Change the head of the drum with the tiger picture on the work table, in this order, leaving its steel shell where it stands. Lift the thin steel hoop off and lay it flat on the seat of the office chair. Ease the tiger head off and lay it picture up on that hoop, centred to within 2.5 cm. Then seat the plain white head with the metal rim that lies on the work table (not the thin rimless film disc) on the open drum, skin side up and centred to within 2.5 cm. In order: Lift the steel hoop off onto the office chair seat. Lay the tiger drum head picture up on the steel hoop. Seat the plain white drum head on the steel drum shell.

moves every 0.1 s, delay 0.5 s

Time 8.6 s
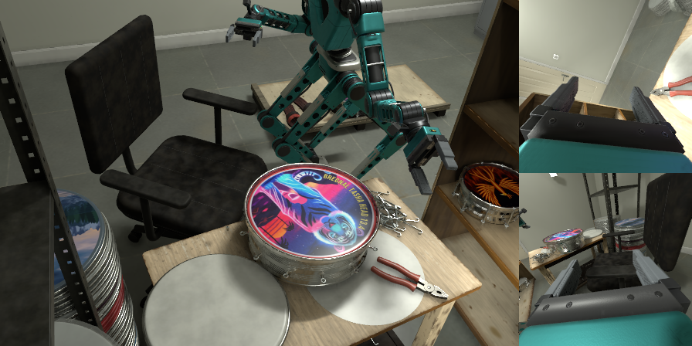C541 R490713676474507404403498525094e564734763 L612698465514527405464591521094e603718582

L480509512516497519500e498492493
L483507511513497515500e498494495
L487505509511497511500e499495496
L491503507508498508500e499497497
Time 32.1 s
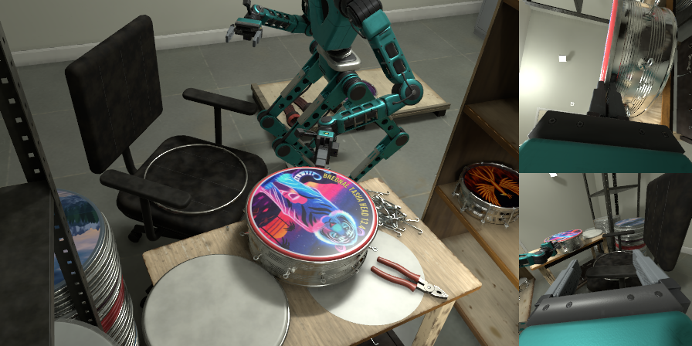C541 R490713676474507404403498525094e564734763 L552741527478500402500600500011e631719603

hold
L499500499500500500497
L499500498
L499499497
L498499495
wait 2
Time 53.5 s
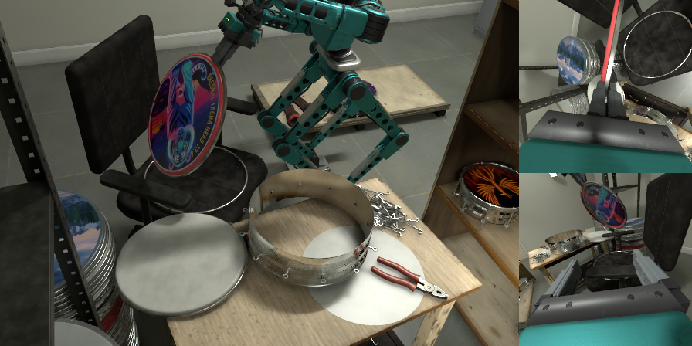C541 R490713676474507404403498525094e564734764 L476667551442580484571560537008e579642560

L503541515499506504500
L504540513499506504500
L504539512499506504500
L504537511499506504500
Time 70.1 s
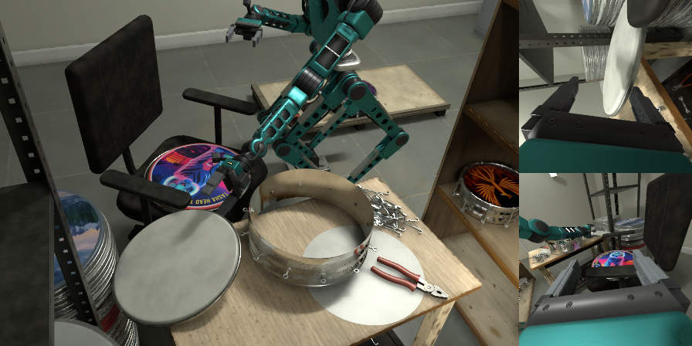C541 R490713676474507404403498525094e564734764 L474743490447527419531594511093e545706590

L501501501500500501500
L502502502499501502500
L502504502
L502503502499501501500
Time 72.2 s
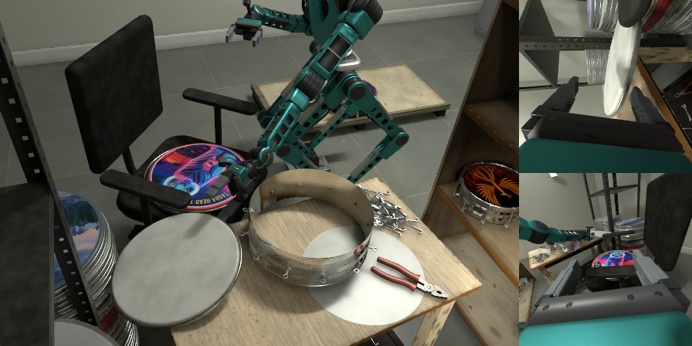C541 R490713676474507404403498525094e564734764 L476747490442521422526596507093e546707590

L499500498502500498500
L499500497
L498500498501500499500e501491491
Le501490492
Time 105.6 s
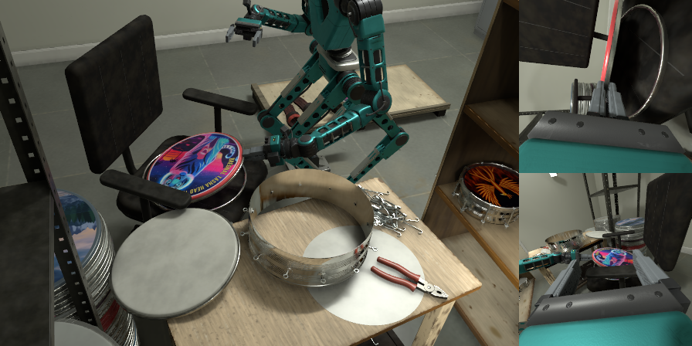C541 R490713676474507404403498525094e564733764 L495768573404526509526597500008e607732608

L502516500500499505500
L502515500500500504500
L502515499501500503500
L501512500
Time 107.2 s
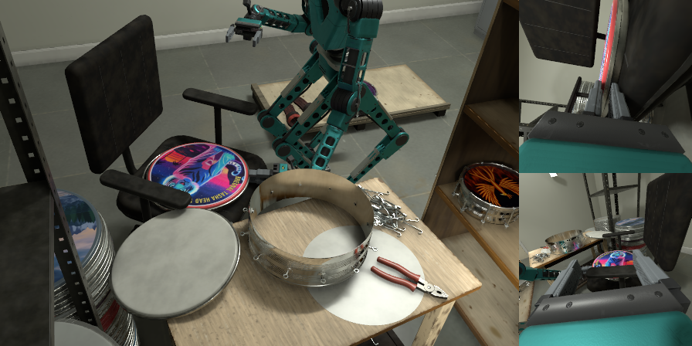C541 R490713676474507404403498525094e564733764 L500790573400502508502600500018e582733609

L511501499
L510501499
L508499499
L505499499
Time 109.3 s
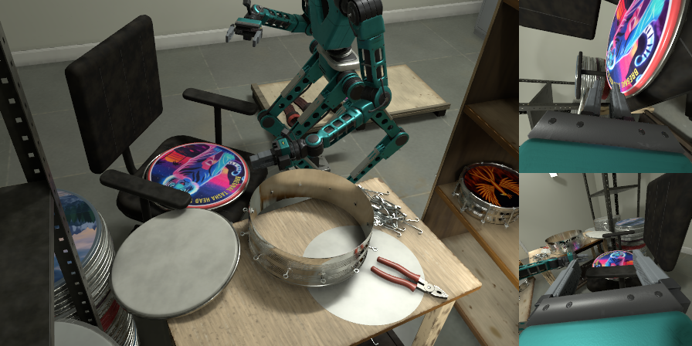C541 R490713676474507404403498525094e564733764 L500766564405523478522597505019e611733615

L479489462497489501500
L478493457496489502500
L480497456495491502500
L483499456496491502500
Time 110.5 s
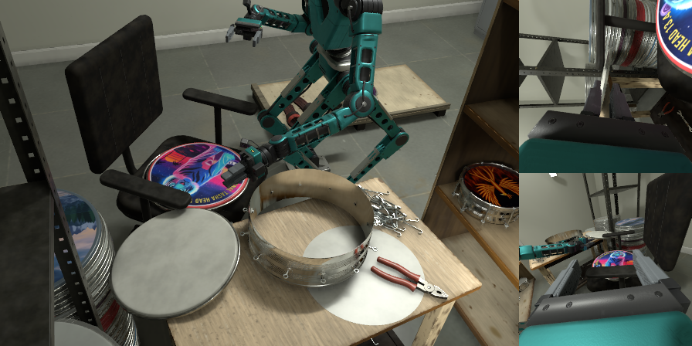C541 R490713676474507404403498526094e564733764 L481755524423517438519598503019e586722587

L501502484503495496500
L502501488503497496500
L503501489503498497500
L504501490
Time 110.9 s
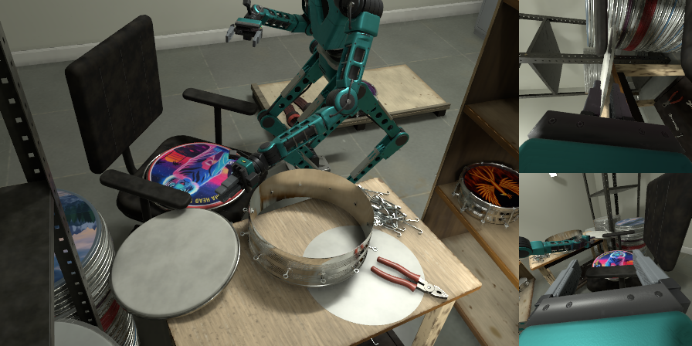C541 R490713676474507404403498526094e564733764 L478756509434519428523597505019e572719586

L504501492501499499500
hold
hold
hold
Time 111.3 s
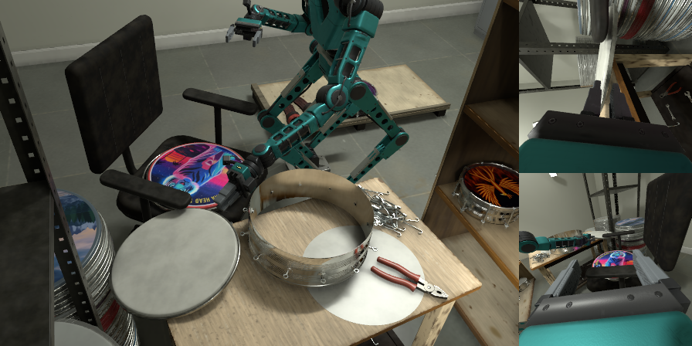C541 R490713676474507404403498526094e564733764 L478756501441526424528595511019e565715585

L499502498500500499495
L498502495501500499500
L497501495501500499500
L498502496
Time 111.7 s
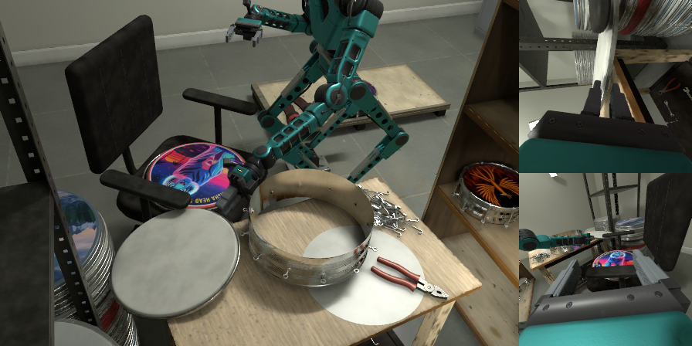C541 R490713676474507404403498525094e564733764 L480756498442528423529595513019e564713584

L498502497
L498501497
L498501498
L498501498
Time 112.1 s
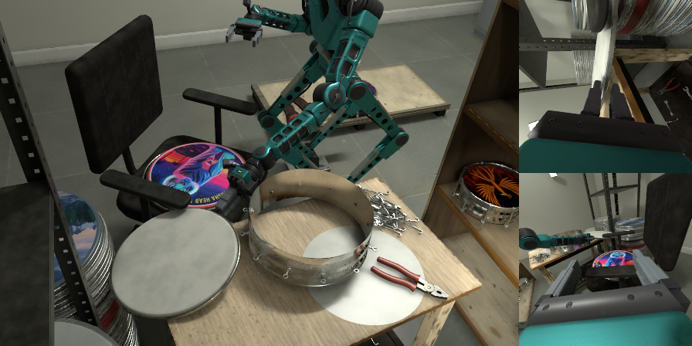C541 R490713676474507404403498525094e564733764 L479757497443530424530594514014e561711583

L498501498
L498500497
hold
hold
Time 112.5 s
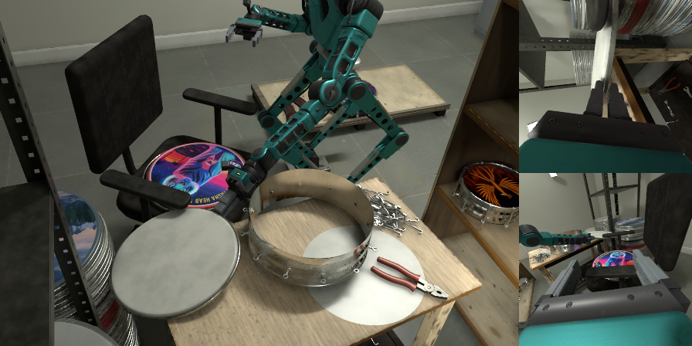C541 R490713676474507404403498525094e564733764 L478758495443530424530594514014e558709583

hold
L499501499501500499500
L499501499502500498500
hold
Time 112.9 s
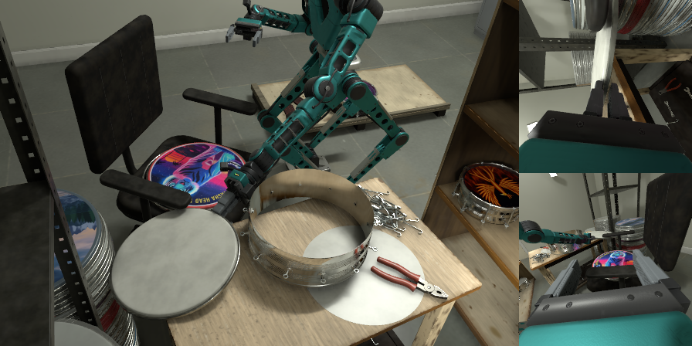C541 R490713676474507404403498525094e564733764 L478758494443530424530594514014e554705583

L499501499502499499500
L499501499502499498500
Le499499500
hold
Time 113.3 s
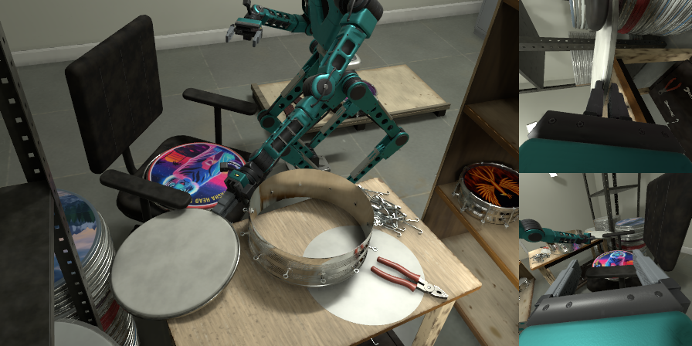C541 R490713676474507404403498525094e564733764 L478758494443531424531594515014e553705583

hold
L500500500501500500500
hold
hold
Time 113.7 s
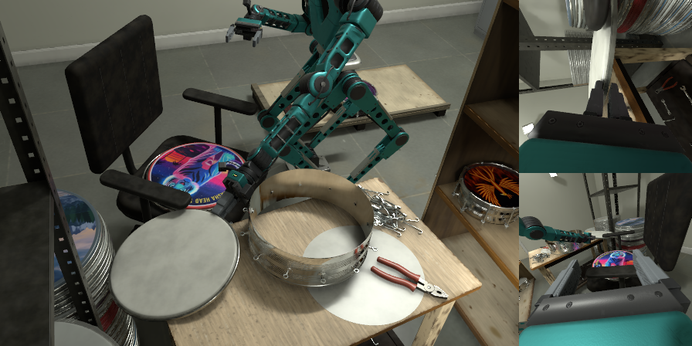C541 R490713676474507404403498525094e564733764 L477758494444534424533593518014e550703583

L500500500500500500486
hold
hold
hold
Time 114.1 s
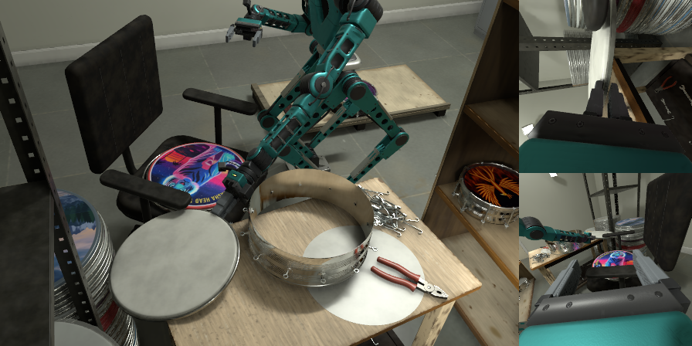C541 R490713676474507404403498525094e564733764 L477759494445535425533592519014e551703583

hold
hold
hold
L500500500
hold
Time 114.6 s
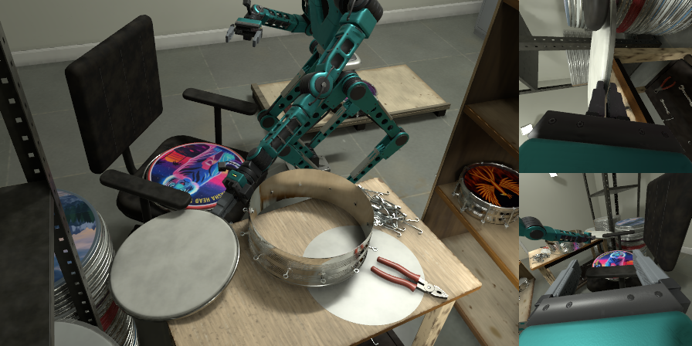C541 R490713676474507404403498525094e564733764 L477759494445535425533592519010e551703583

hold
L500500500499500499500
L500500501498501499500
L500500502497501499500
L500499503496501498500
L500498503496501498500
L501498502496501498500
L501497500497500499500
L501497499498499499500
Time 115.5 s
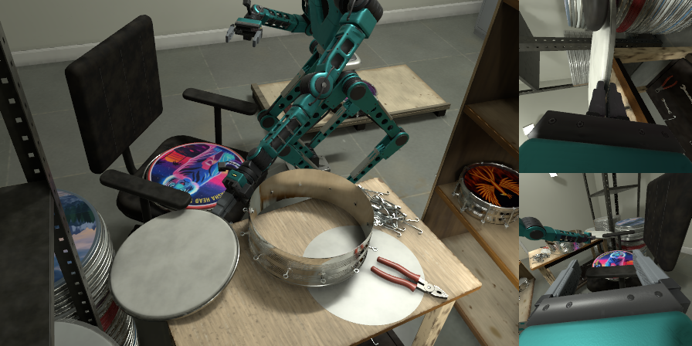C541 R490713676474507404403498525094e564733764 L477758494444534424534593516009e552704583

L501497498499498499500
L501498498499497499500
L501498498498497499500
L501497498497498498500
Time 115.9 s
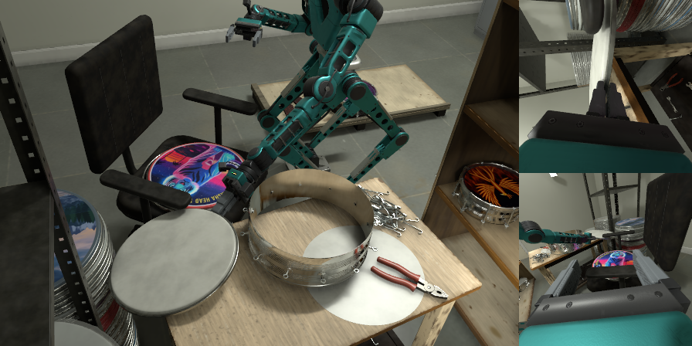C541 R490713676474507404403498525094e564733764 L477758495444531423536593511009e554707583

L501497498497499498500
L501497498498498499500
L501498497498497499500
L501498498498497499500
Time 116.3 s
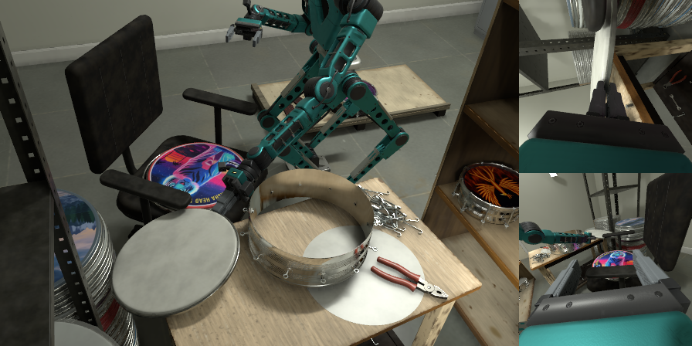C541 R490713676474507404403498525094e564733764 L477757495446530421537592510009e555707584

L502498498498498499500
L502498498499498499500
L502499498
hold
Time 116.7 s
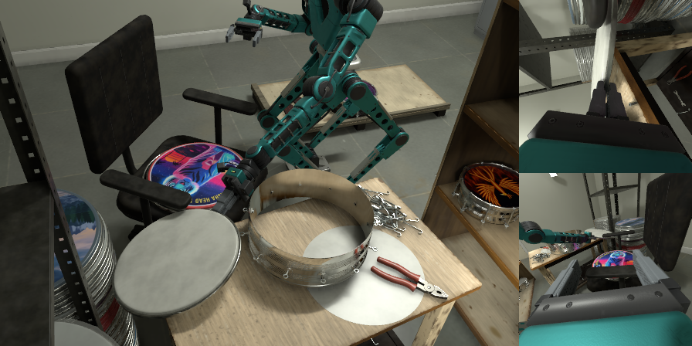C541 R490713676474507404403498525094e564733764 L478755494449528418539592508009e552706584

L501500499499499499500
hold
hold
L501500499500499499500
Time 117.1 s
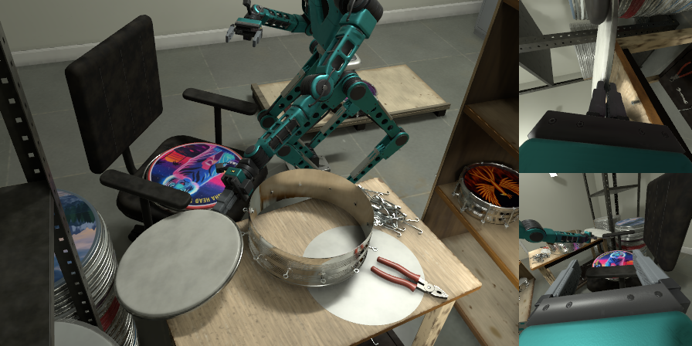C541 R490713676474507404403498525094e564733764 L478754493452527416539592507009e552706584

L501499499
L502499498499498499500
L503498498499497499500
L502498498499497498500
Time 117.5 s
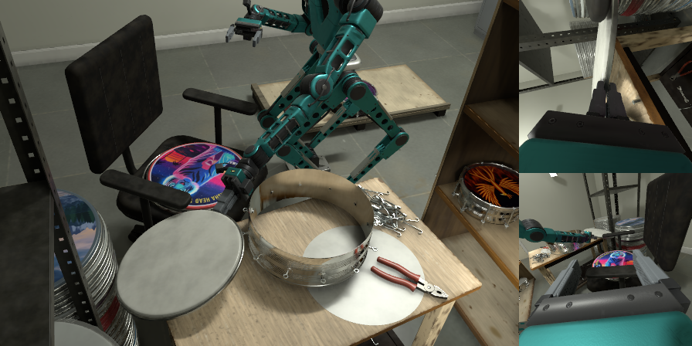C541 R490713676474507404403498525094e564733764 L479754493452526416539592507009e551705584

L502498497499497498500
L502497497499497498500
L502497497500497498500
L502497497500497498500
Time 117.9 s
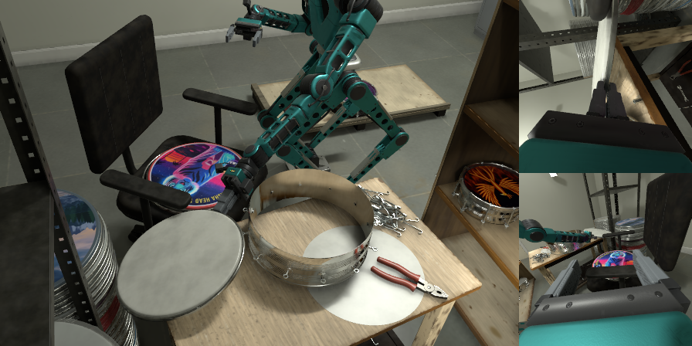C541 R490713676474507404403498525094e564733764 L479754492454526415540592507009e551705584

L502497497499497499500
L501497498500497498500
L501495498501497498500
L502495497501497498500
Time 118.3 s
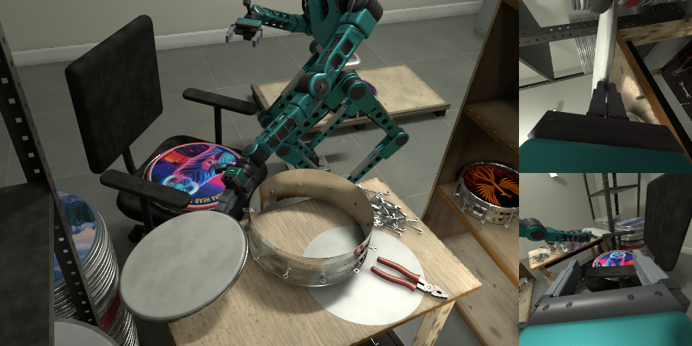C541 R490713676474507404403498525094e564733764 L480752491458526413541591507009e550704584

L502496497501498498500
L500495498501499499500
L501496498501499500500
L501496498501499499500
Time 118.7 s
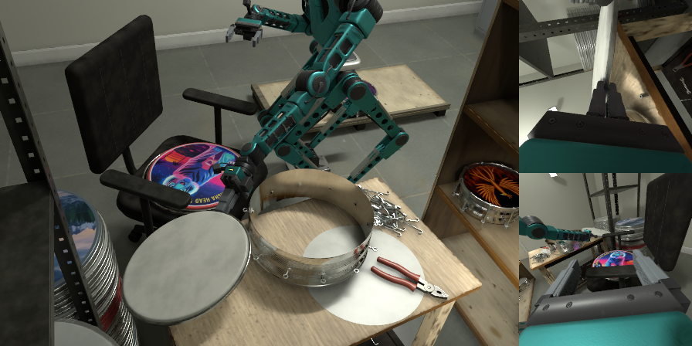C541 R490713676474507404403498525094e564733764 L480751490461527412542590509009e548702584

L500498499501499499500
L500499500
hold
hold
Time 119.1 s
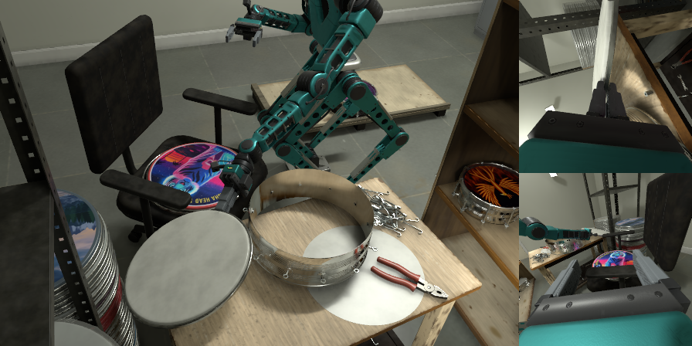C541 R490713676474507404403498525094e564733764 L481749489464529411543590512009e549703584

hold
L500500500500500499500
L500499500
L500498500501500499500
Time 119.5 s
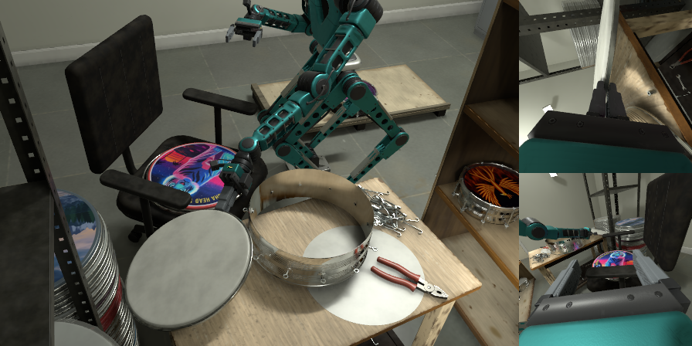C541 R490713676474507404403498525094e564733764 L481748488465531412543589514009e550704584

L500497500502500499500
L500496500502500499500
L500495500502500499500
L500494500502500499500
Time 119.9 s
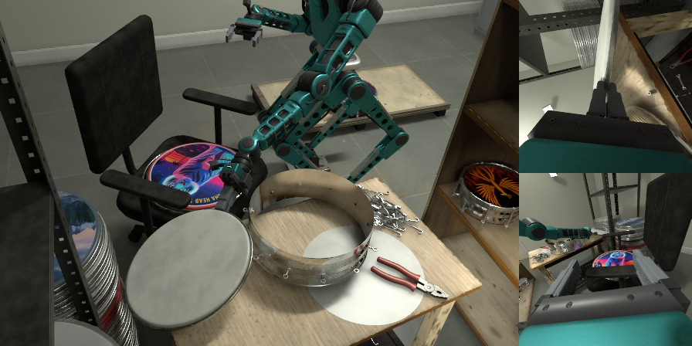C541 R490713676474507404403498525094e564733764 L481748488465531412543589514009e550704584

L500494499502500499500
L500493499
L500492500501499500500
L500492500501499501500
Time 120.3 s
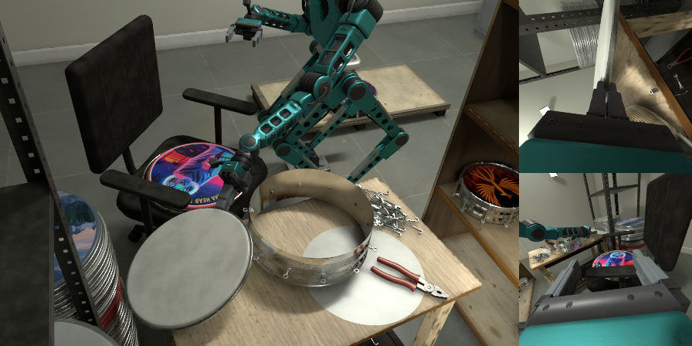C541 R490713676474507404403498525094e564733764 L481746488465534413543589517009e551705584

L499492500501499501500
L500492500501499501500
L500492500501499502500
L500493500
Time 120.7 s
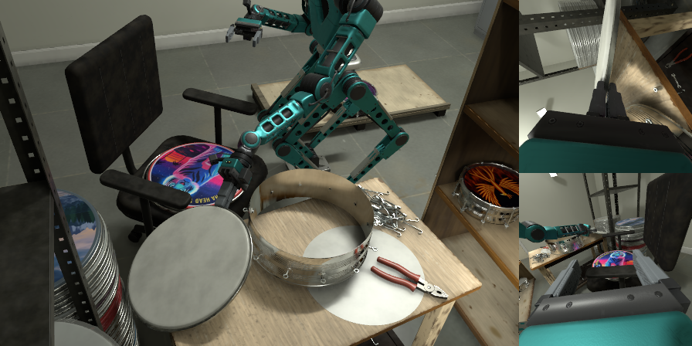C541 R490713676474507404403498525094e564733764 L481744488466537414544588520009e552706585

L500493500501500501500
L500492500501499502500
L500492499501499502500
L500492500501499502500
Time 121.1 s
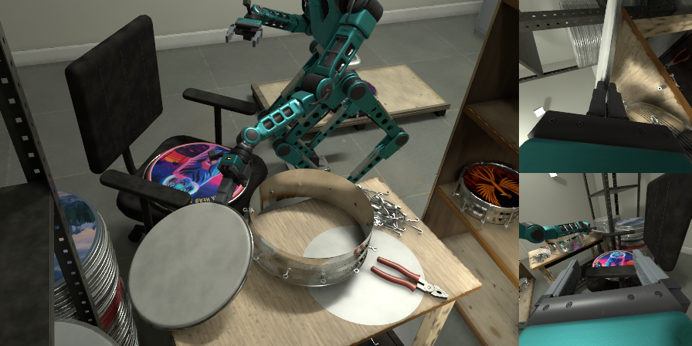C541 R490713676474507404403498525094e564733764 L480740488466538414542588522009e553707585

L501492500501499502500
L501493500501499502500
L501493499501499502500
L500492499501499502500
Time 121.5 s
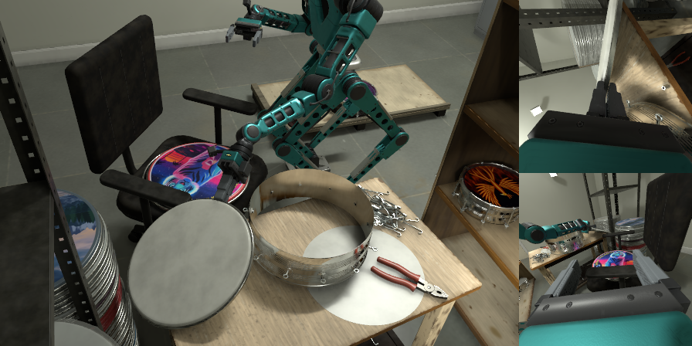C541 R490713676474507404403498525094e564733764 L480737488466539414540588524009e553707585

L500492500501499502500
L501492500501499502500
L501493500501499502500
L501493500501499502500
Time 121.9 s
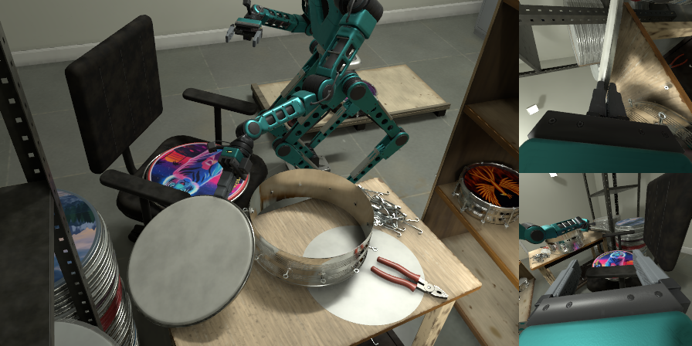C541 R490713676474507404403498525094e564733764 L481734488466540415538589527009e553707585

L501493500501499502500
L501493500501498502500e496500503
L501493499501498502500e494500504
L501494500501499502500e496501503
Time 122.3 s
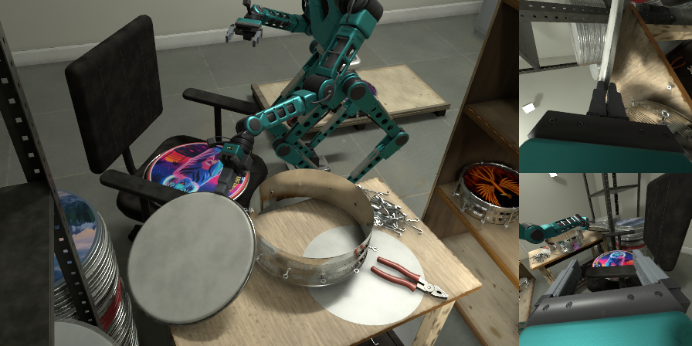C541 R490713676474507404403498525094e564733764 L481731488466541415535589530009e554707584

L502495500501499502500e497501503
L501496500501499501500e497500502
L501497500500499501500
L501498500500499501500
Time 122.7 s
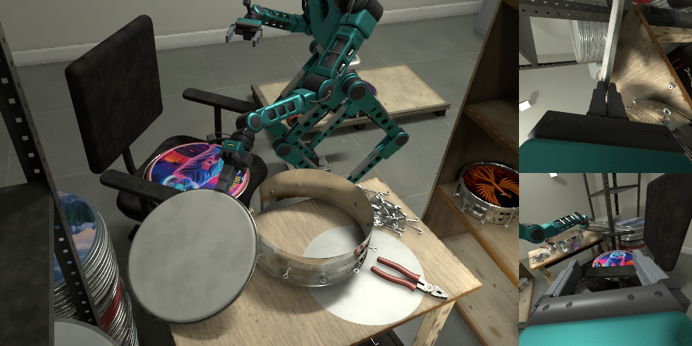C541 R490713676474507404403498525094e564733764 L481728488467543416532589533009e553707585

L501498500
L500498500
hold
hold
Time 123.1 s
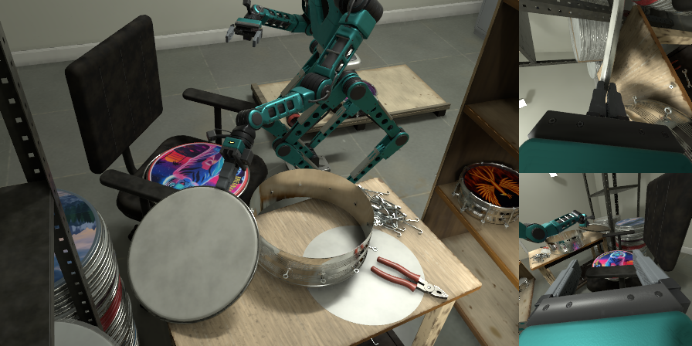C541 R490713676474507404403498525094e564733764 L482726488468544416529589535009e551707586

hold
hold
hold
L500498500
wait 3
L502499500500500500500
L505497500e499503502
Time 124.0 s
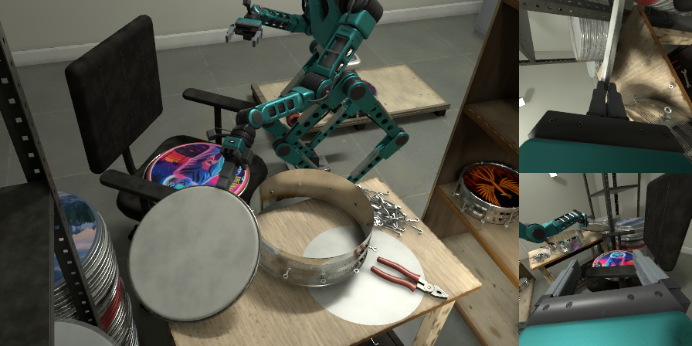C541 R490713676474507404403498525094e564733764 L482726488468544416529589536009e551707586

L508495501500499499500e500505505
L510494502501499499500e501506505
L513494502501499499500e504507504
L514494503500499498500e503508505
L513495503500499498500e500507508
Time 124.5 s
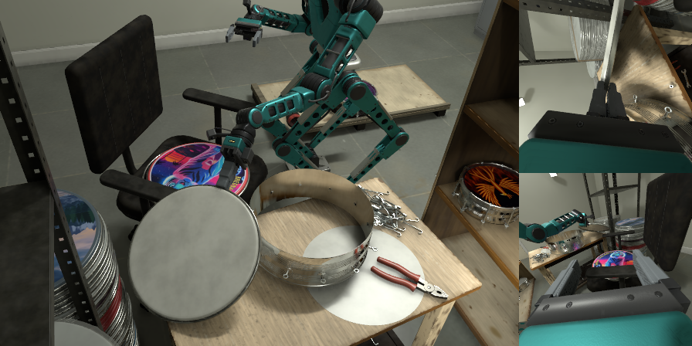C541 R490713676474507404403498525094e564733764 L483725488468545416529589536009e551708587

L513495503500499498500e501507507
L514495503500499498500
L514496502500499498500
L514496502500499498500
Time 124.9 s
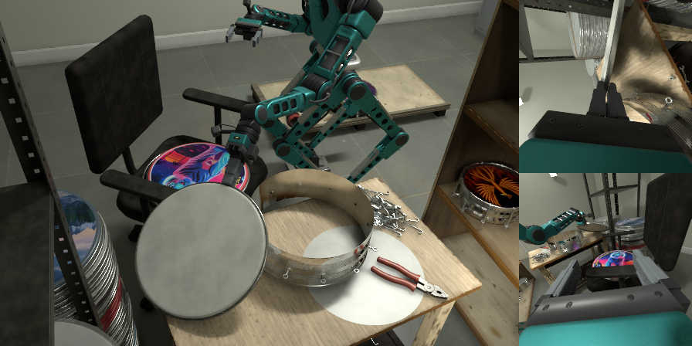C541 R490713676474507404403498525094e564733764 L487723488470546417530588538009e552710588

L514496503500499498500e502506506
L513497503500499498500e499506508
L512498503e499505508
L510498502499499499500
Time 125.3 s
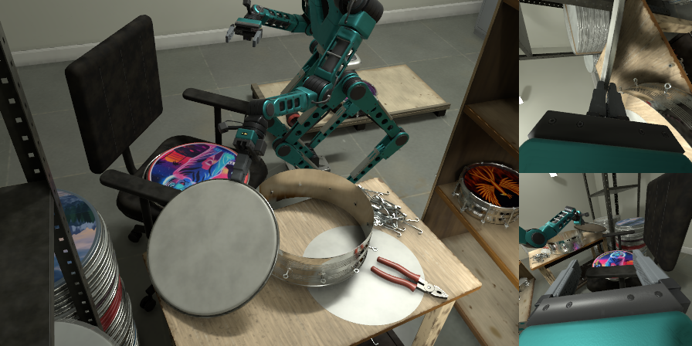C541 R490713676474507404403498525094e564733764 L493721490472548417532586539009e553713591

L506499502499499499500
L503499501
hold
hold
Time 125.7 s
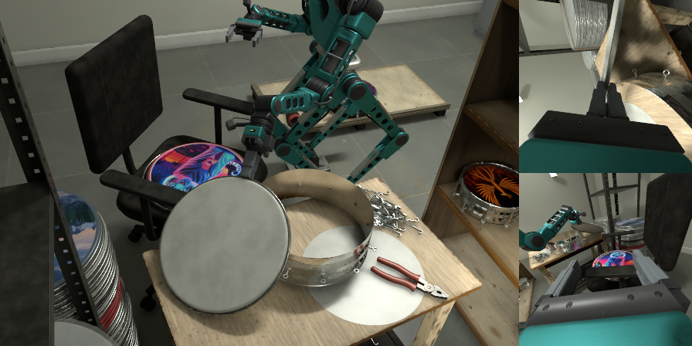C541 R490713676474507404403498525094e564733764 L499719492475550417535585540009e555716594

hold
Le503500497
Le508500492
Le512501489
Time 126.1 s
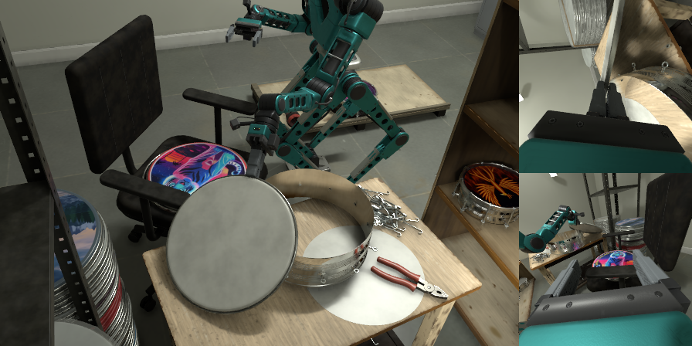C541 R490713676474507404403498525094e564733764 L502719492476550417535585540009e555717595

L501500500e512501491
L502499501e507501495
L504498501500500499500
L507498502
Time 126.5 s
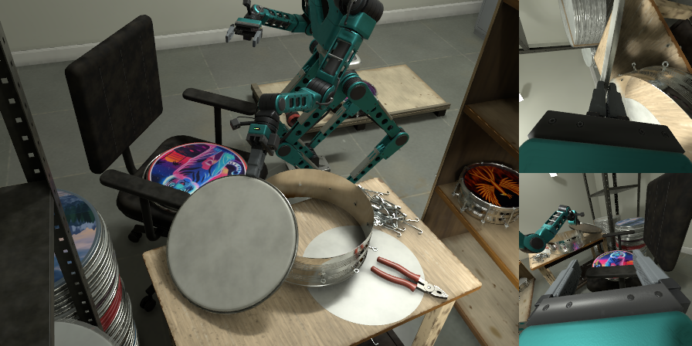C541 R490713676474507404403498525094e564733764 L502719492476550416535585540009e556717594

L509498502499501498500
L510498503
L513497503500500498500
L515497504500499499500
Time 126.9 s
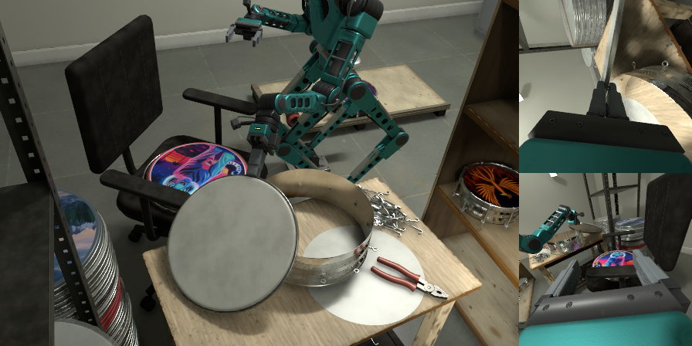C541 R490713676474507404403498525094e564733764 L502719492476550417535584540009e560717591

L516498504500499499500
L516498505500498499500
L517497505499498500500
L518497506497498501500
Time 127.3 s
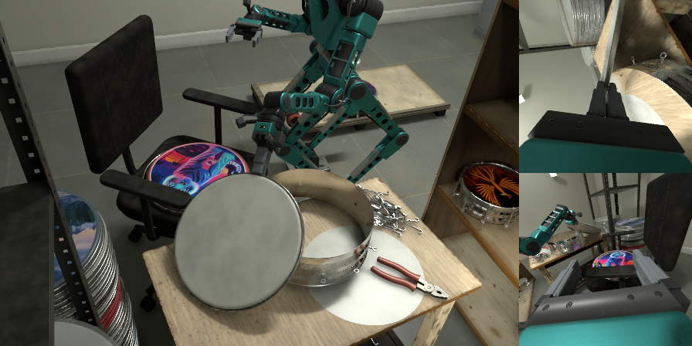C541 R490713676474507404403498525094e564733764 L507718494477550417538583540009e564719591

L518497506496497502500
L517498506495497502500
L517499507495497503500
L517500507495497504500
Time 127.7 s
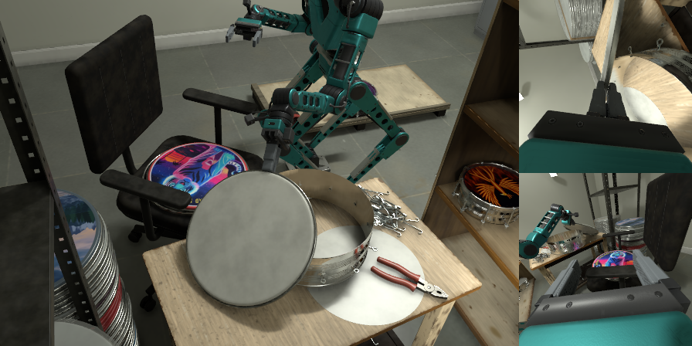C541 R490713676474507404403498525094e564733764 L513717496479551417538583541009e567721592

L516500507495496504500
L517501507495496504500
L517501508496497505500
L516501509496497505500
